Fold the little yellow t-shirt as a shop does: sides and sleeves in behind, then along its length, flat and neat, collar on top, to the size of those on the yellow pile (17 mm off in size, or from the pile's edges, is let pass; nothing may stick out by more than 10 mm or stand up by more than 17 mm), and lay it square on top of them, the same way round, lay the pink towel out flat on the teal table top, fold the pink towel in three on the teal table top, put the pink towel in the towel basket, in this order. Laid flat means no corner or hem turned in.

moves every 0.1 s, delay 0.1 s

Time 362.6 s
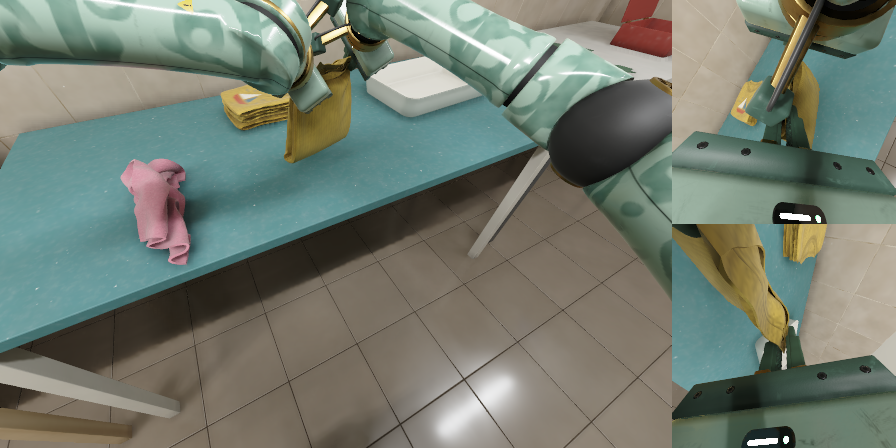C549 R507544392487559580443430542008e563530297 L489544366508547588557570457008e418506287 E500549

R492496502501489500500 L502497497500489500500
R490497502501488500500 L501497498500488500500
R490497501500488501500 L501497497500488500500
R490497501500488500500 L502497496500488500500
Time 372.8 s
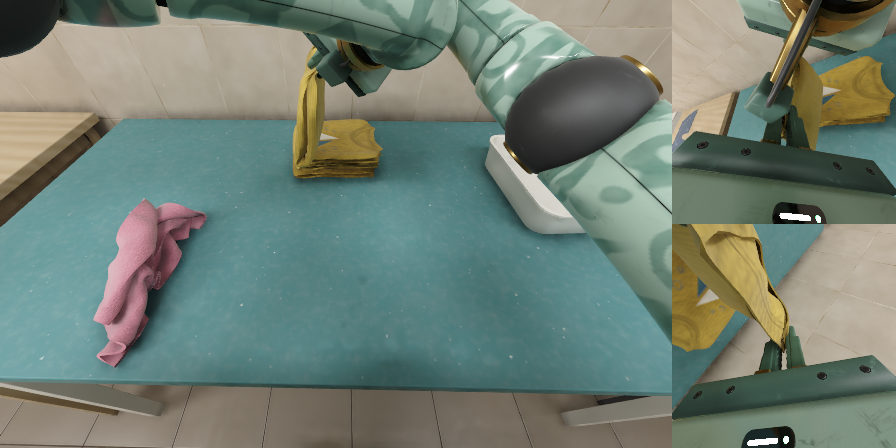C549 R492537393442557558431428502008e549525295 L492537361454545576569573498008e453499286 E500549

B515489513
B514490512
B513490512
B513490512
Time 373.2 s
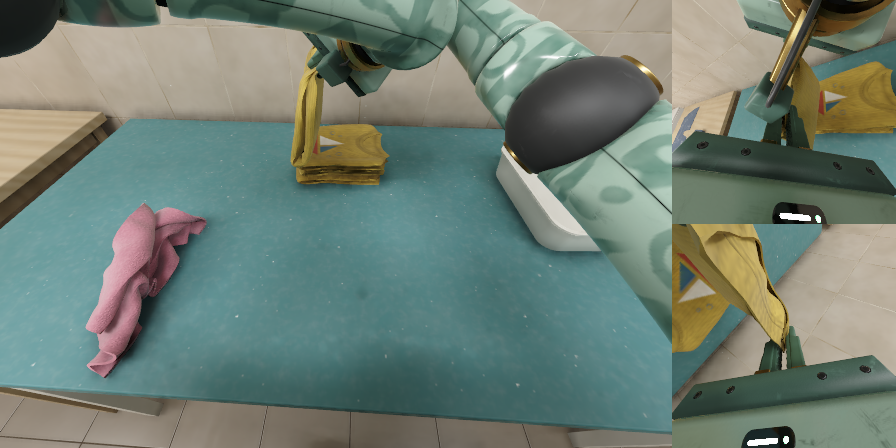C549 R492537393442557558431428502008e549525295 L492537361454546576569573498008e453499286 E500549

B513491511
B512492510
B511492510
B511492510
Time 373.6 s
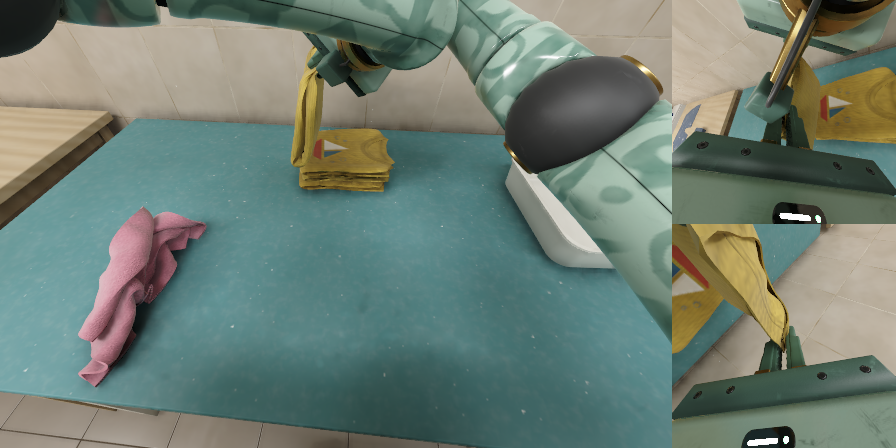C549 R492537393442557558431428502008e549525295 L492537361454546576569573498008e453499286 E500549

B510493509
B509493508
B508494507
B508494507
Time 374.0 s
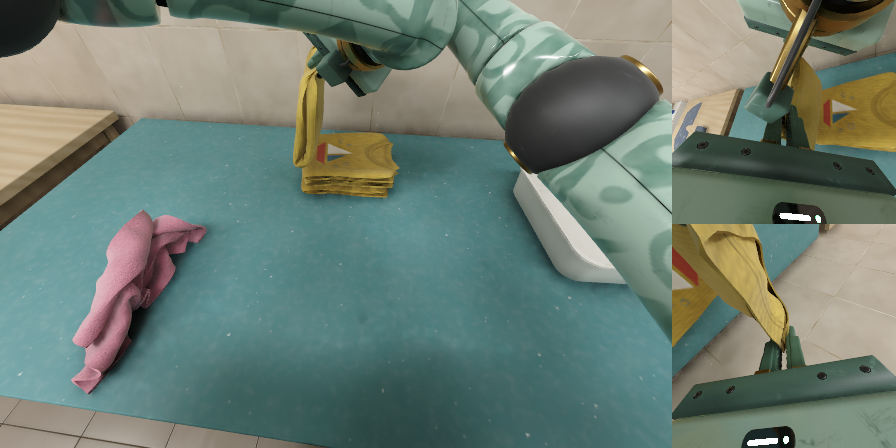C549 R492537393442557558431428502008e549525295 L492537361454546576569573498008e453499286 E500549

B507495506
B507495506
B506496505
B505496505
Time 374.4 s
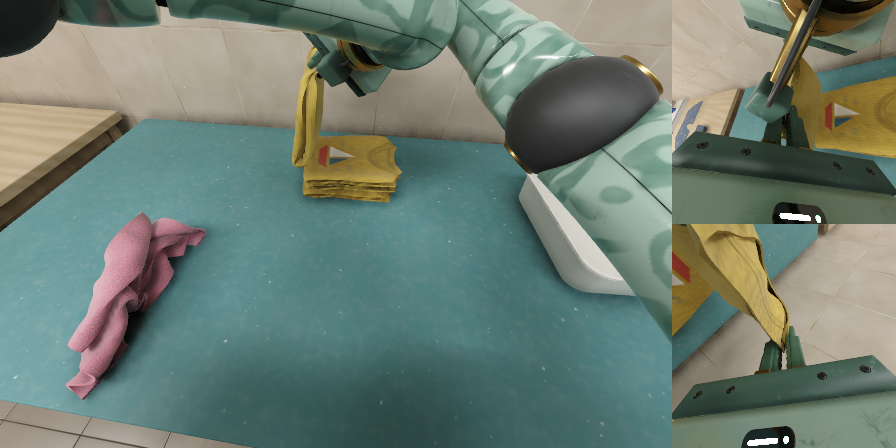C549 R492537393442557558431428502008e549525295 L492537361454546576569573498008e453499286 E500549

B504497504
B503497503
B503498502
B502499502
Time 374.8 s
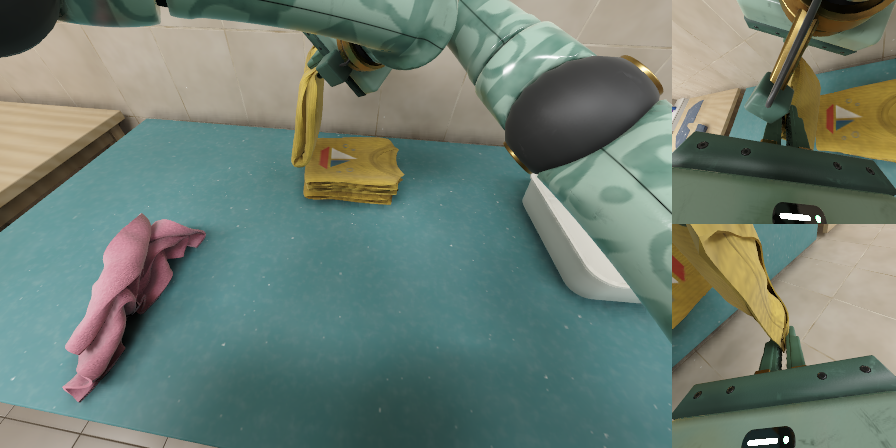C549 R492537393442557558431428502008e549525296 L492537361454546576569573498008e453499286 E500549

B501499501
hold
hold
hold
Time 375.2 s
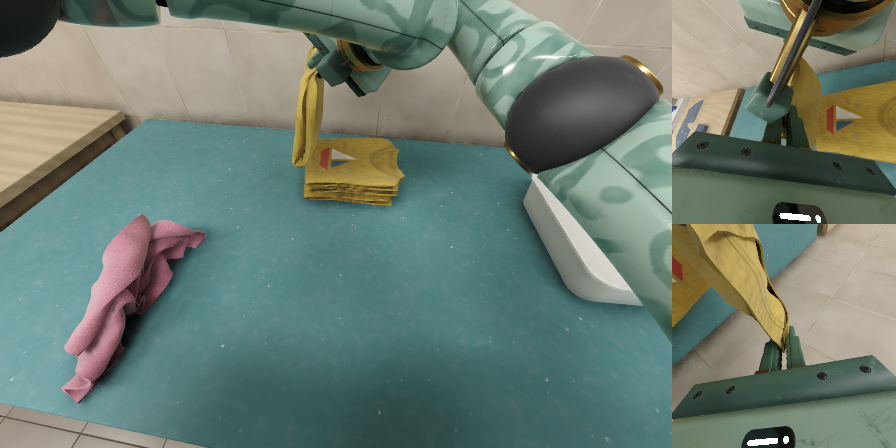C549 R492537393442557558431428502008e549525296 L492537361454545576569573498008e453499286 E500549

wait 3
R499500499 L499500499
R499502499 L498502499
R498503499 L498503499
R498503499500501500500 L498503499500501500500
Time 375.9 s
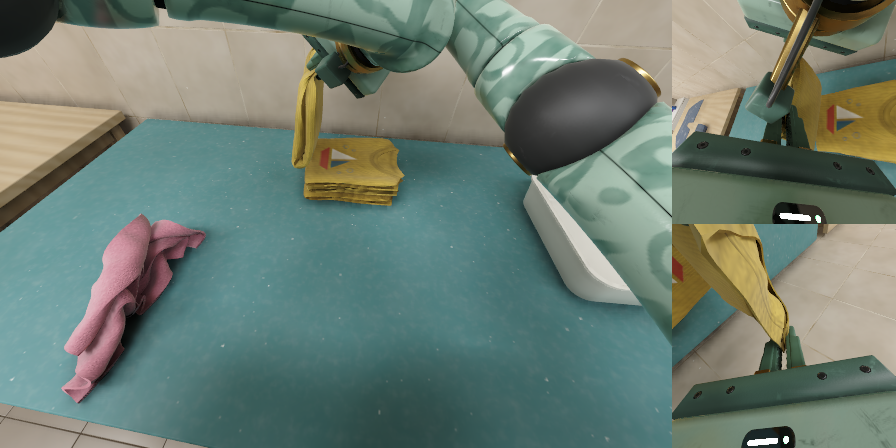C549 R492538393442557558431428502008e549526296 L491538361454545576569573498008e453499286 E500549

R498504498 L497504499
R498505499 L497505499
R498506499501500501500 L498506499
R498506499 L498506498
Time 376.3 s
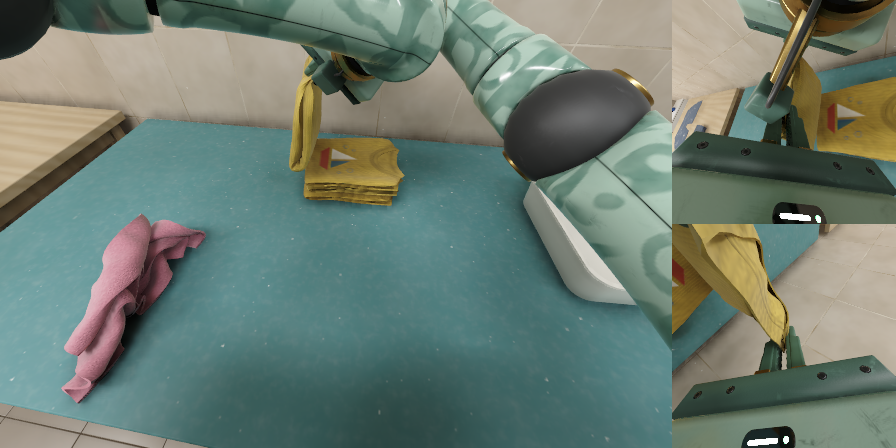C549 R491540393442557558431428503008e550528296 L490540361455546577568573497008e452499287 E500549

R499506499500501500500 L498506498
R498505498 L498506499500501500500
R499506499 L498506499
R500506499 L499506499
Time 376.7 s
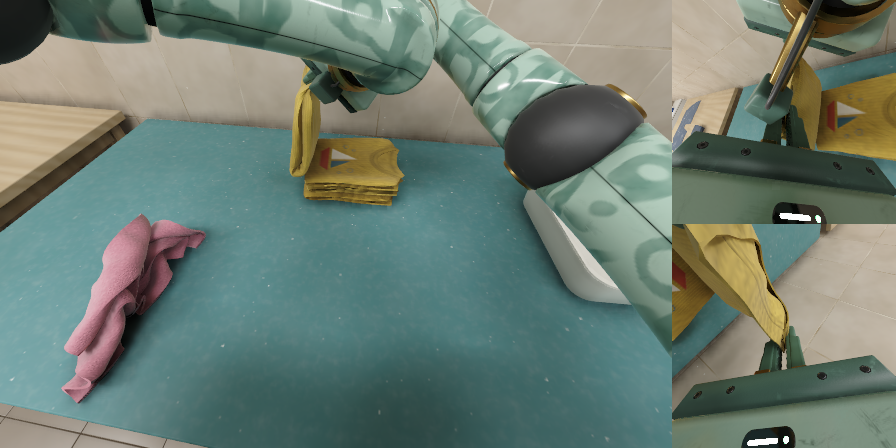C549 R490543393443557559431427503008e552530297 L490543361456546577569573496008e450500287 E500549

R500506499 L499506499
R500506499 L500506499
R501506499 L501505499
R502505499 L502505499
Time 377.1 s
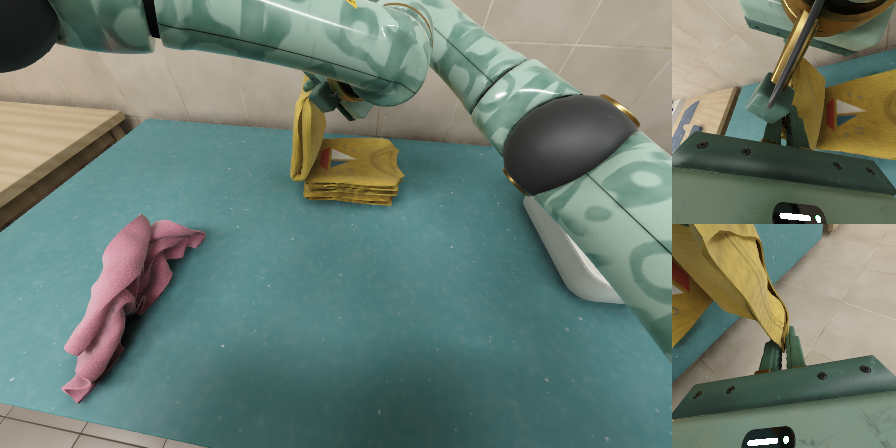C549 R490547393442557559431427503008e553533297 L489546361456546577568573496008e450501288 E500549

R503505499 L502505499
R502505499 L502506499
R502505499 L503506499
R503505499 L504505499
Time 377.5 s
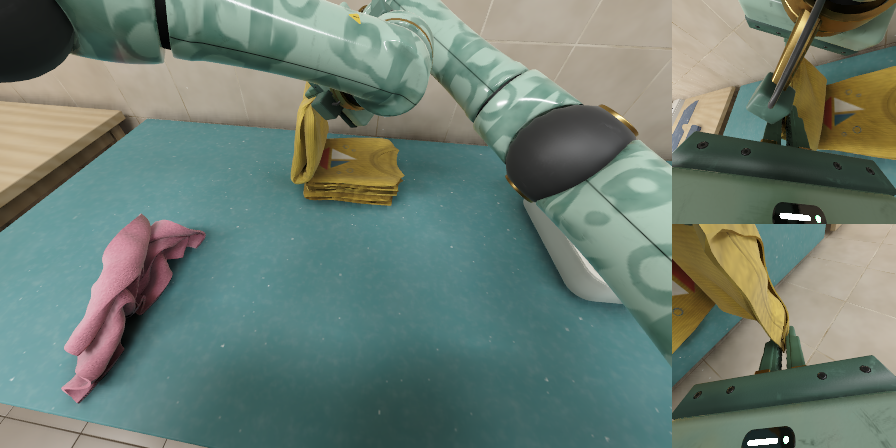C549 R491549392442557559431427503008e555535297 L490549361456546577568573496008e451503289 E500549

R505505499 L505504499
R506504499 L506504499
R507504499 L506504499
R507504499 L506504498
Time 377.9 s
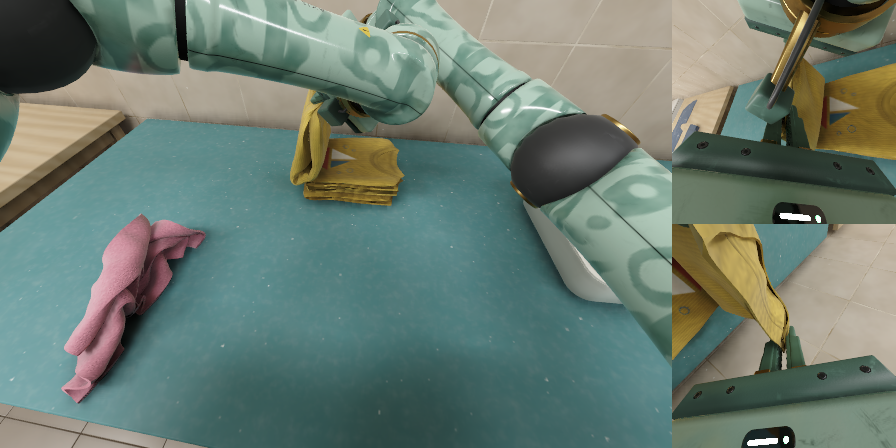C549 R493552392442557559432427503008e557537298 L492551361456546577569573496008e453504289 E500549

R507504499 L506504499
R506504499 L506504499
R506504498 L507504499
R506503499 L507504499
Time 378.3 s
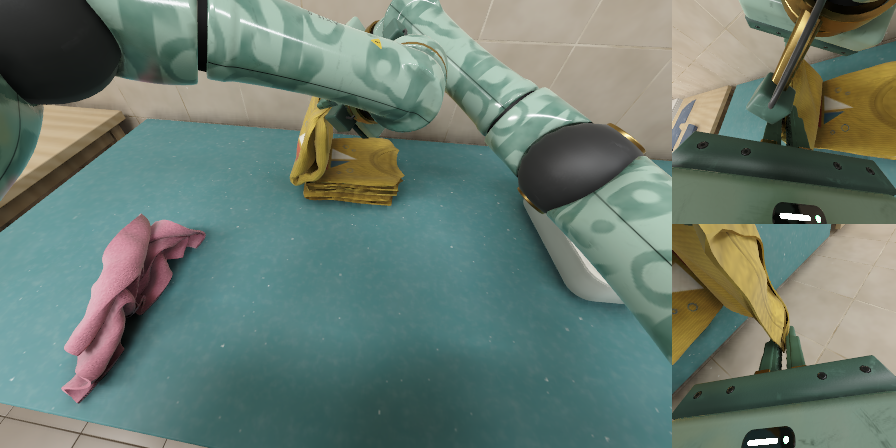C549 R496554392442557559432427503008e560539298 L495553361456546577568573496008e456506289 E500549

R507503499500500501500 L506504499
R506504499 L506504499500500501500
R506505499500500501500 L506504498
R507504499 L507504498501500501500
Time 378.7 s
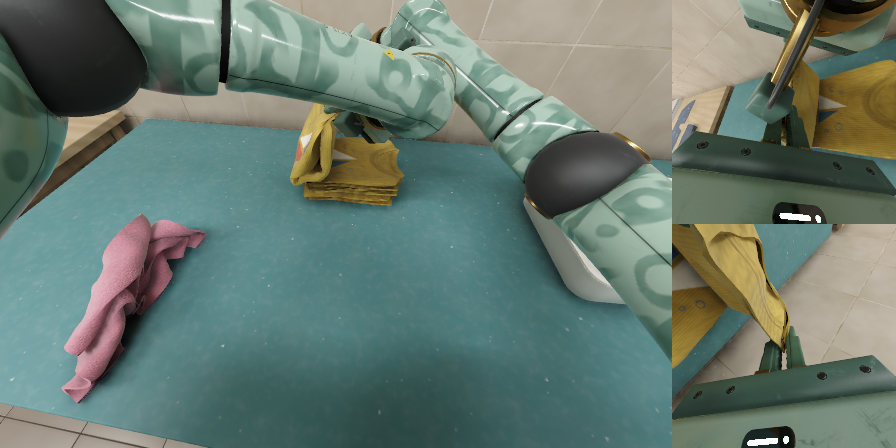C549 R499556392442556559432427504008e563541297 L498555361456546577568573496008e459508289 E500549

R506503498501500501500 L506503499501500501500
R506503498 L507504499
R507504499500500502500 L506504499500500501500
R507504499 L506505499
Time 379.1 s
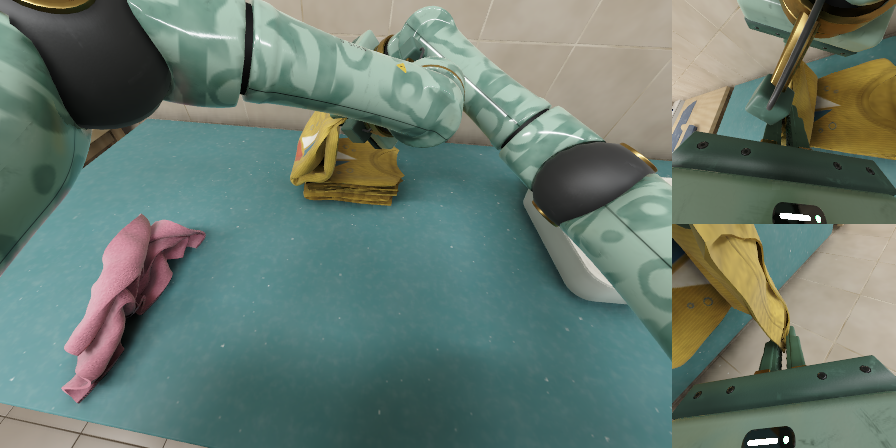C549 R502558392441555559433426503008e566544297 L501557360455544577567574496008e462510289 E500549

R507505499500499501500 L507505498500500502500
R507505499501499501500 L508505498
R508506499501500502500 L508506499501500501500e508513502
R508506499500500502500 L508506499501500502500e506515502
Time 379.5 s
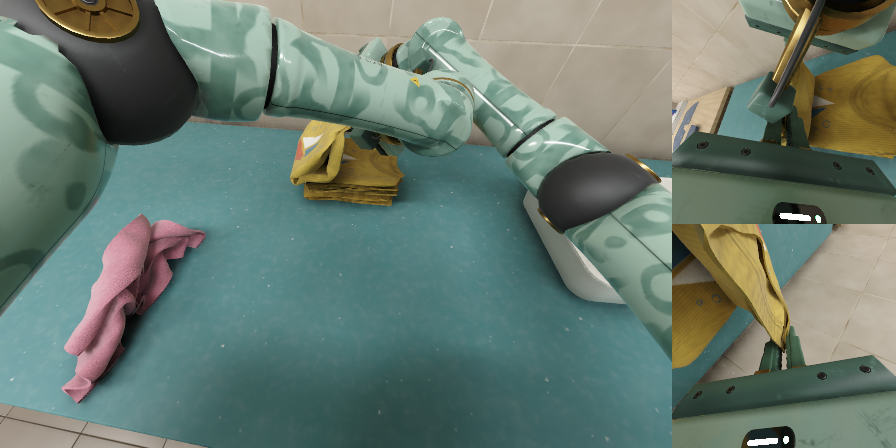C549 R505560392440554559435424503008e569547297 L504560360454543577565576496008e466513289 E500549

R508506499500500502500 L508506499e507514501
R508506499 L508506499500500502500e508513500
R507505499500500502500 L507506499e509513501
R506505499 L506505499501500501500e506513501
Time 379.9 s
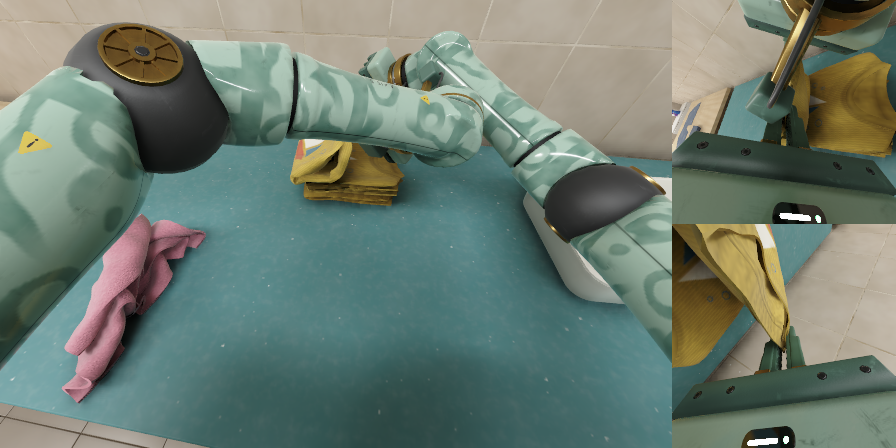C549 R509563392439552559437422503008e573550296 L508563360453542577563578496008e469519290 E500549

R505503499 L505503499501500501500
R503501498501500501500 L503502499
R502501499 L501501499
hold
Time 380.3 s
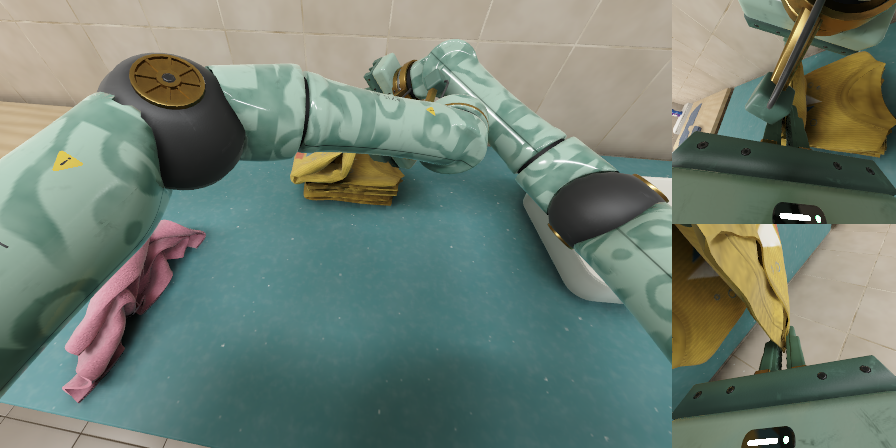C549 R510565391438551559438421503008e575552295 L509565360452541578562578497008e471523290 E500549

hold
hold
hold
R499499499
R497499499 L498499500 B500498500
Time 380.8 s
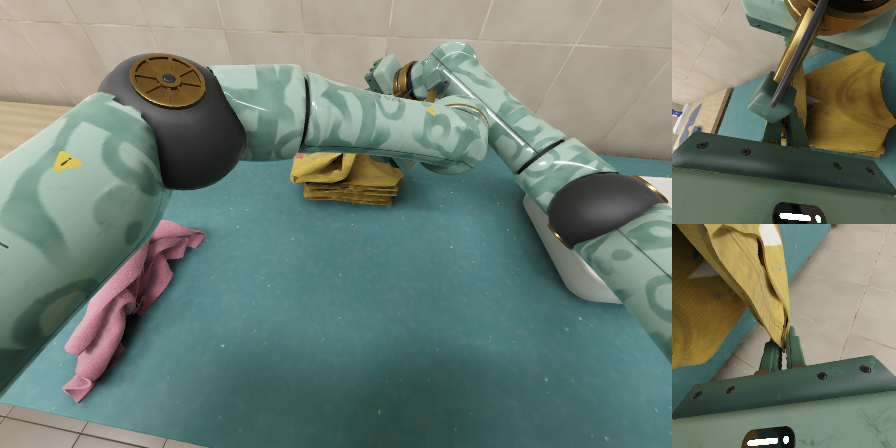C549 R511565392438551559438421503008e575552295 L509565360452541578562578496008e471523289 E500549

R495499500 L495499500 B499496500
R495499500 L494499500 B499494500
R492499500 L492498500 B499492500
R490499501 L491499501 B499491500
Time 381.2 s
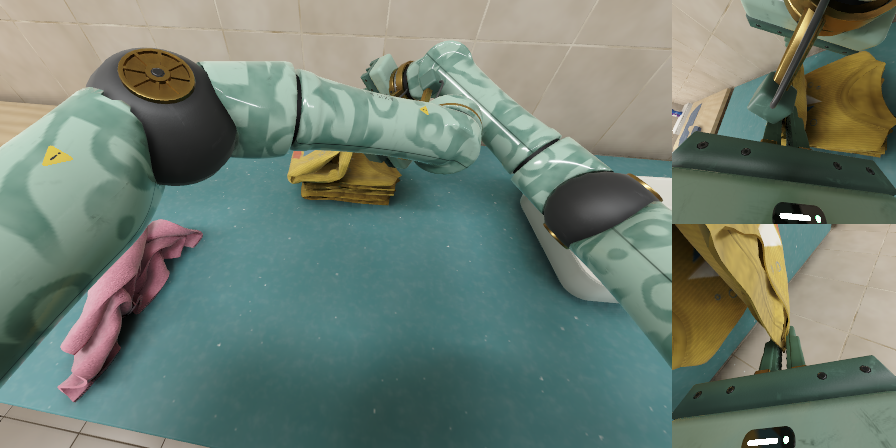C549 R509565392438551559438421503008e573552295 L507565360453541578562578496008e469522290 E500549

R489499501 L489499501 B498490500
R488499501 L488499501 B498488500
R487498501 L487499501 B498486500
R486499502 L486500502 B498485500
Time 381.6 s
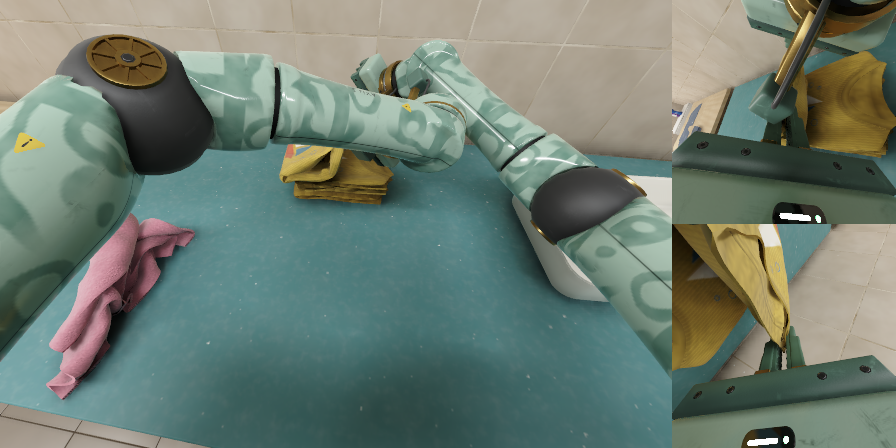C549 R504565393438551559438421503008e569551296 L503565361453541578562578497008e464521292 E500549

R485499501 L485499502 B497485500
R484499501 L484498501500499500500 B497485500
R484499501 L484498501 B497484500
R484499502 L484499502 B498484500
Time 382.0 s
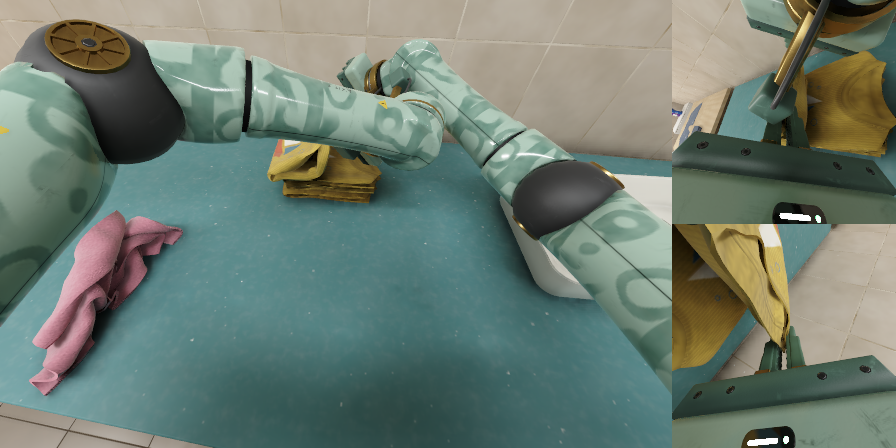C549 R497565394437551559438421503008e562549297 L496565362452541577562578497008e458519293 E500549

R484499502 L484500502 B498484500
R484499502 L484499502 B497484500
R485499501 L486499501 B497485500
R486498501 L487499501 B498486500
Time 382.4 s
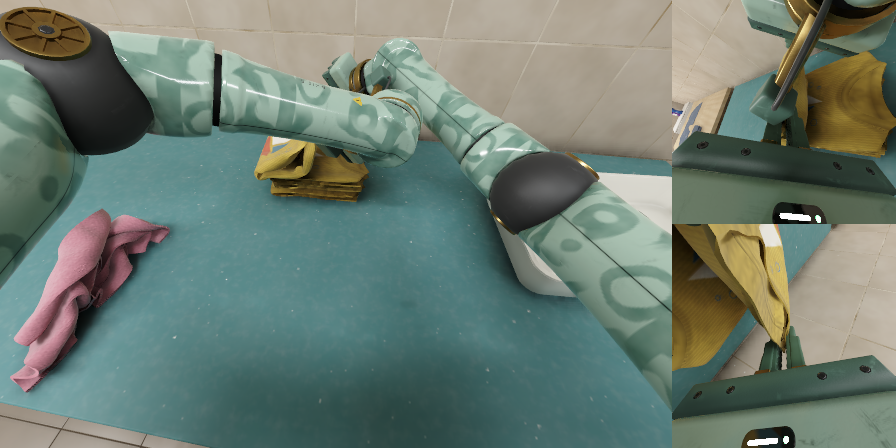C549 R490565395437551559439421503008e554547297 L489565363452541577562578497008e452518294 E500549

R487499501 L486500502e490495500 B498487500
R489500501 L488500501 B498489500
R490499500 L490498501 B499490500
R491499500 L492499500 B499491500
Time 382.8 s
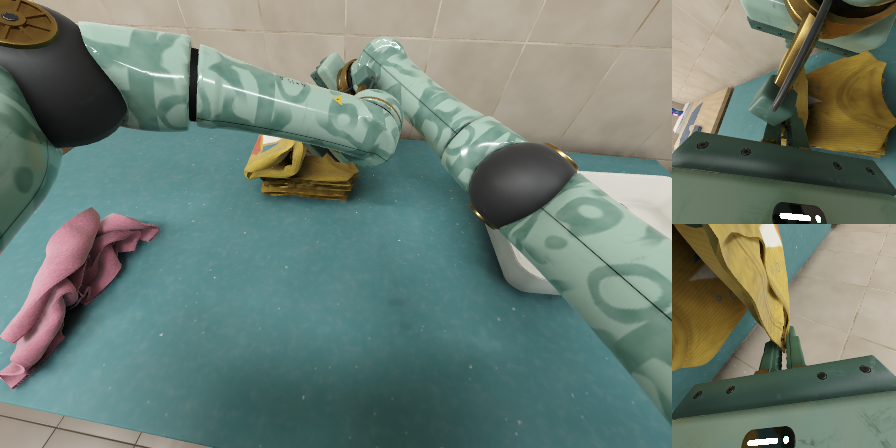C549 R485565395437551559439421503008e547544296 L484565364452541577562578497008e447517294 E500549

R493500501 L493500501 B499493500
R495499500500500499500 L495498500 B499495500
L497498499
B500499500
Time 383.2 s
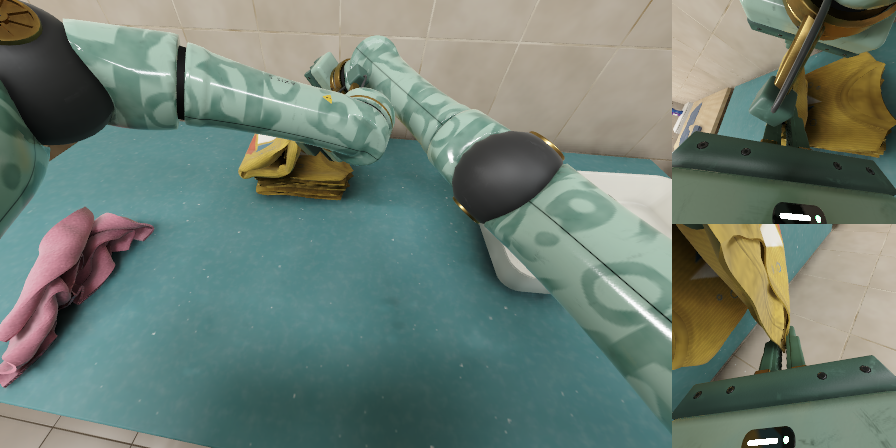C549 R482565396438551559438421503008e541540295 L481565364452542577562578497008e445516294 E500549

R500500500
hold
hold
R500499499
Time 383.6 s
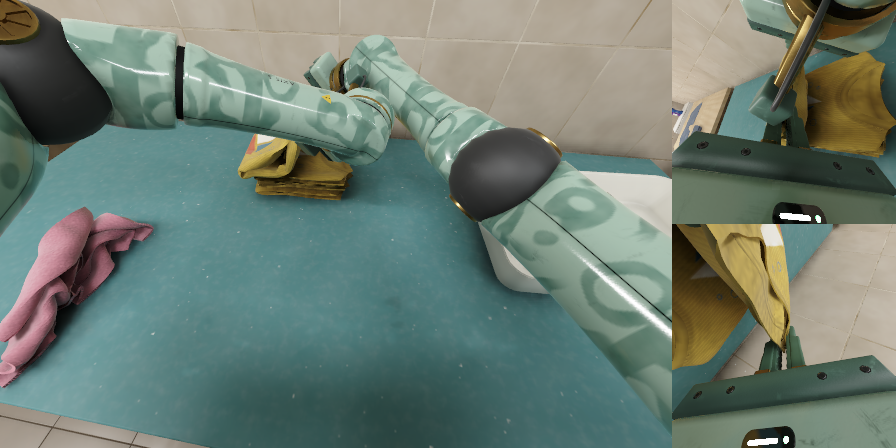C549 R482565396438551559438422503008e540539295 L481565364452542577562578497008e445516294 E500549

hold
R502500499 L502500499
R503499499 L504500499
R505500499500500501500 L505500499500500501500
R506500499 L505500499
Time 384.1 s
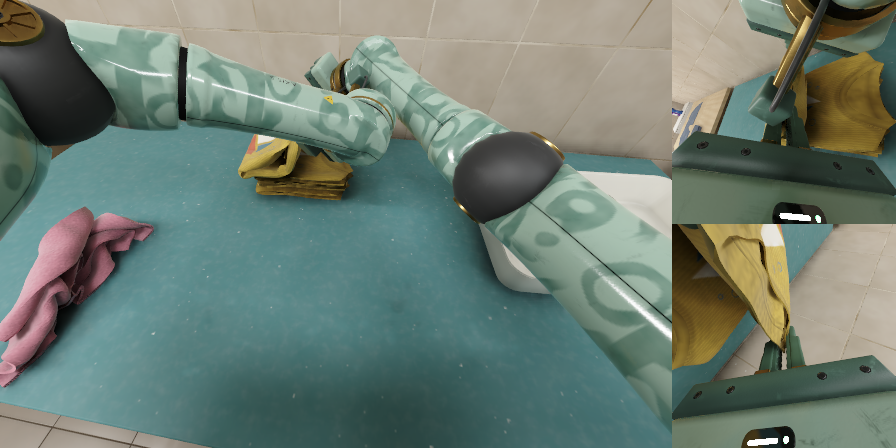C549 R483566396438551559438422503008e542540295 L482565364452542577562578497008e446516294 E500549

R506500499500500501500 L506501499501500501500
R507501499500499502500 L507501499501500501500
R507501499 L507501499
R507500499501500501500 L507501499500500502500
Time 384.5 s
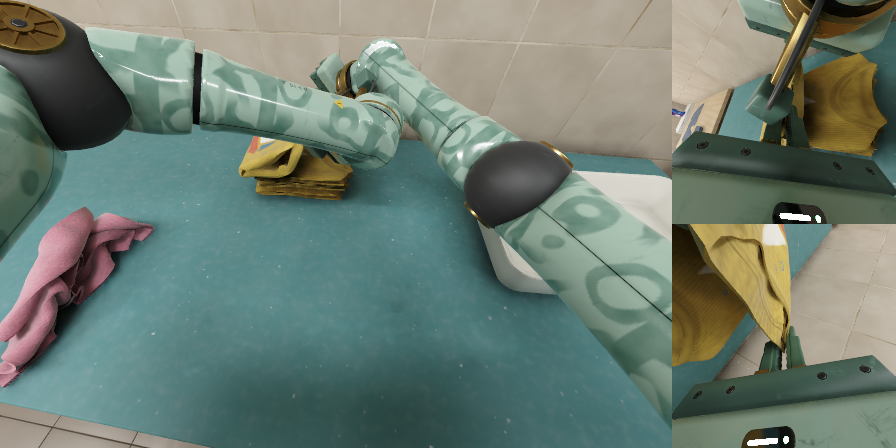C549 R485566396437550559440420503008e547543296 L485566364451540577561579497008e449518294 E500549

R506501499501500501500 L506501499
R506502499500500502500 L506502499
R505501499 L506503499500500501500
R506502499500500502500 L505503499501500502500
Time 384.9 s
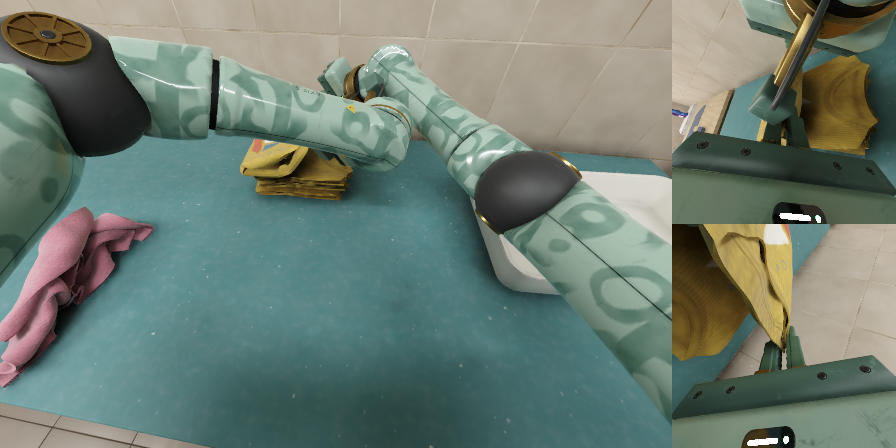C549 R488567396436549559441419503008e551546296 L487567364451540577559580497008e452519294 E500549

R506504499 L505503499501500502500
R506505499501500502500 L506504499500500502500
R505504499501500502500 L506505499500500502500
R506505499500500502500 L506506499500500502500
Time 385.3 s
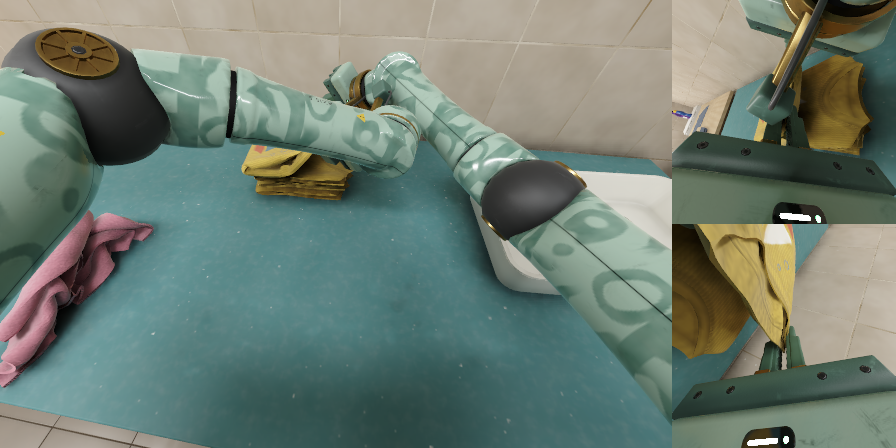C549 R491569396435547559443418503008e554549296 L490568364450538577557582497008e455521294 E500549

R505505499500499502500 L505506499501500502500
R505505499500500502500 L505505499501500502500
R505506499500500502500 L505505499500500502500
R505506499501500502500 L505506499500500502500
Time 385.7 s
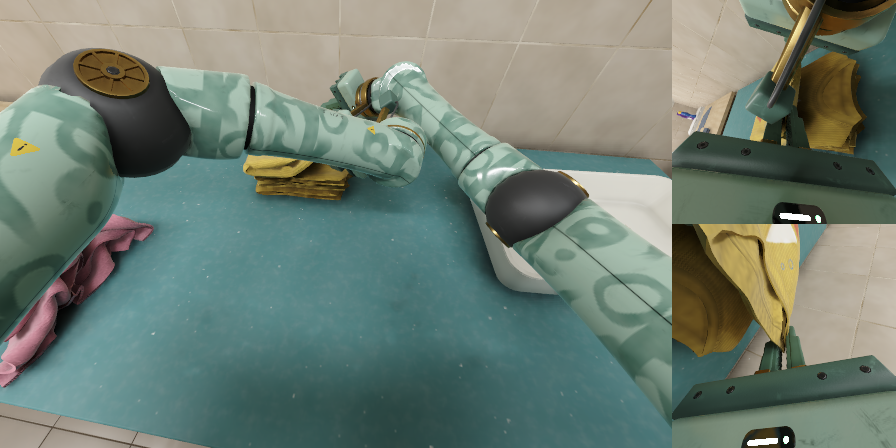C549 R493571395433545559445416503008e556552296 L492571364448536578555584497008e459524294 E500549

R504505499501500503500 L504506499501500502500
R504506499500500503500 L504506499501500503500
R504506499500500502500 L504505499500500503500
R504506499500500502500 L504506499500500502500e504511500
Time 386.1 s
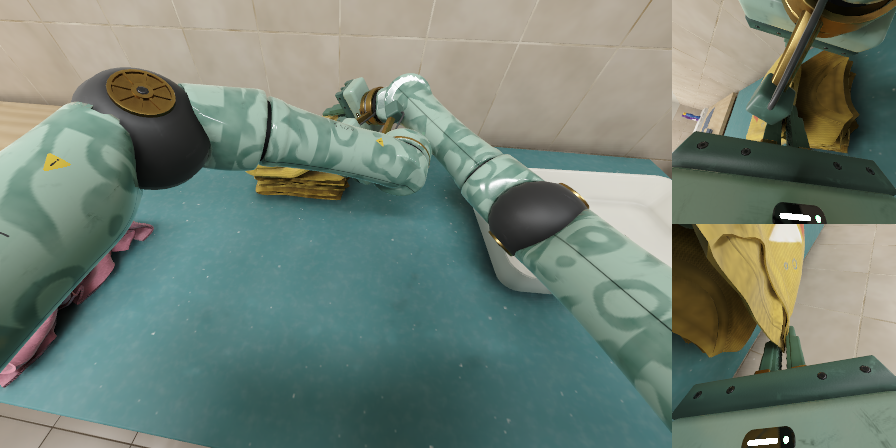C549 R495574395432543559449414502008e558555295 L494574364447534578552586497008e462527293 E500549

R504506499500500503500 L504506498500500502500e503513500
R504506499500500503500 L503506499500500503500e503513500
R503505499501500502500 L503505499e503512500
R503505499501500502500 L503506499501500502500e503511499
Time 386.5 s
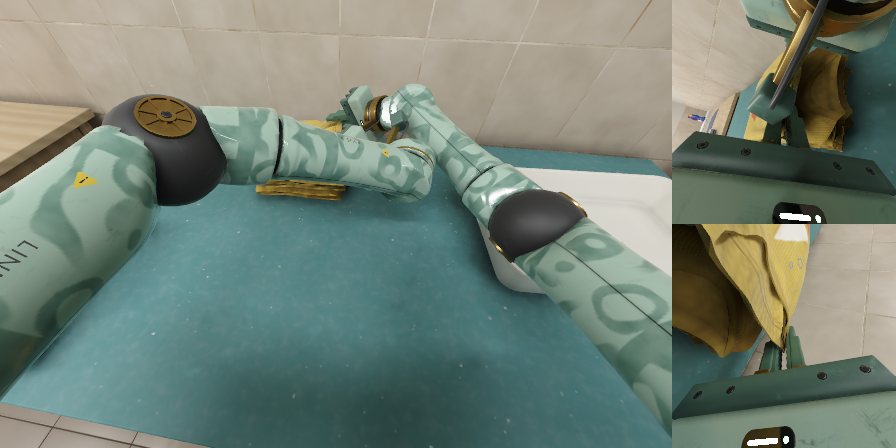C549 R497577395430540559452413503008e559558295 L496577364446533578549587497008e464532293 E500549

R502505499500500502500 L502505499501500502500e503511499
R502506499500500502500 L502505499501500502500e503511499
R502505499500500502500 L502506499500500502500
R502505499500500502500 L502505500500500502500
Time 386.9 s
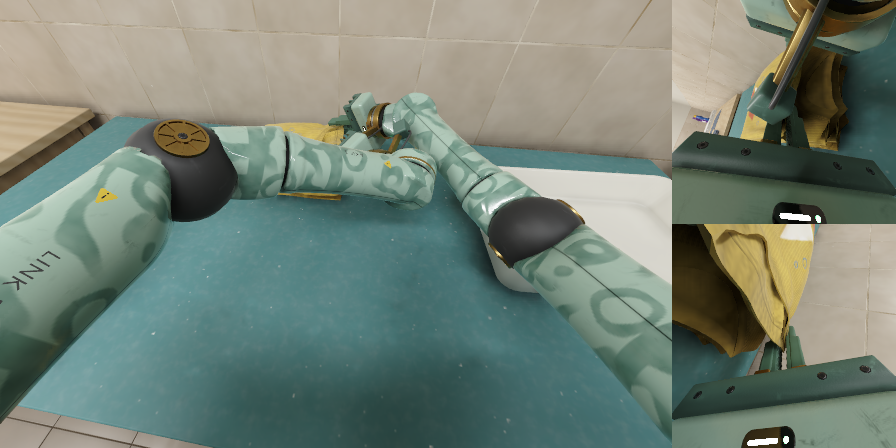C549 R498580395429538559454411502008e560560294 L497580364445531578546589498008e465537293 E500549

R502503499 L502503500
R500502499 L501502499500500501500
R500500499
hold
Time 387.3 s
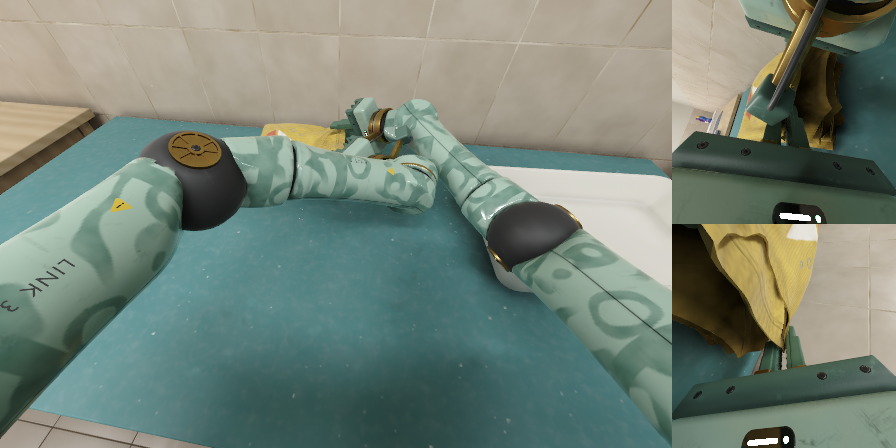C549 R498582395429537559456410502008e560561293 L498582364444530578544590497008e467539292 E500549

hold
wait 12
R501500500501500501500 L501500500501500501500
R502501500501500502500 L502501500
R502502500500500502500 L502502500500500501500
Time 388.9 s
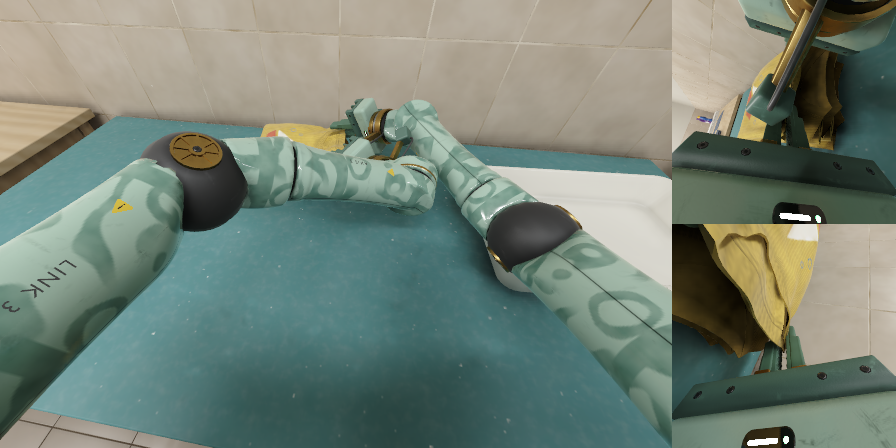C549 R499582395428536560456410502008e560562293 L498582364444529578544590498008e467539292 E500549

R502501500500500502500 L502502500500501502500e502507499
R502502500500500502500 L503502500e502509499
R503502500500500502500 L502502500501500502500e503509499
R503502500500500502500 L502502500501500502500e504507498
